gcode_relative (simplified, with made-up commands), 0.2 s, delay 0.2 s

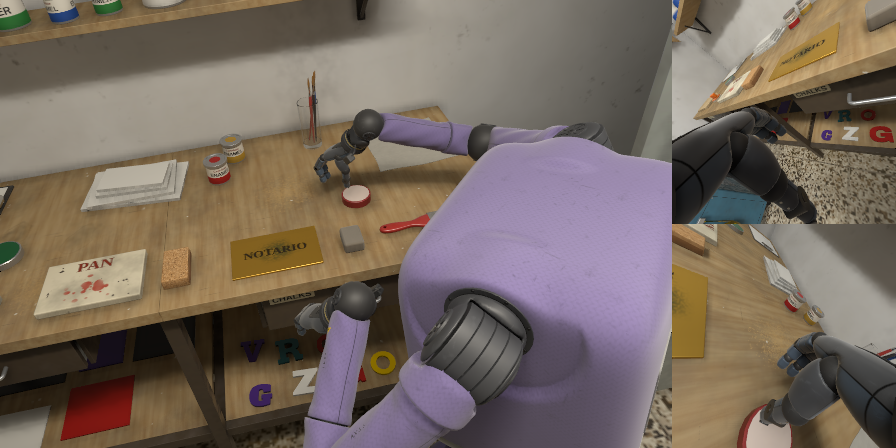R 632 -231 87, 1 1 -100, 100 0 1, 51, tips 17 7 107, 26 73 108, 7 73 108. L 399 163 24, 0 0 -100, -100 0 0, 83, tips 17 11 104, 26 -92 107, 7 -92 107. Camera -59 661 881, 48 -60 -64, -82 -56 -9

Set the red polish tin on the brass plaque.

T1 G91 G1 X-12.0 Y-15.7 Z-5.4 A0.0 B0.0 C-0.7 S82.6
T1 M100 (thumb) 0.5 -3.3 -1.8
